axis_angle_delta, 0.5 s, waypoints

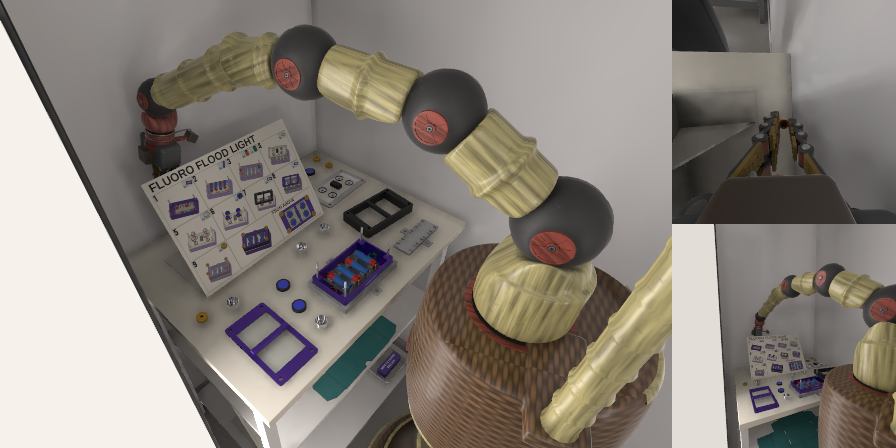R 893 -79 142, 20 11 -97, 93 -33 16, 14. Base. Camera 166 514 775, 29 -70 -66, -93 -38 0

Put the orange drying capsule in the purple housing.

position: -2.8 1.0 16.2; rotation: 0.11 0.96 0.24 0.7; gripper: 0.9
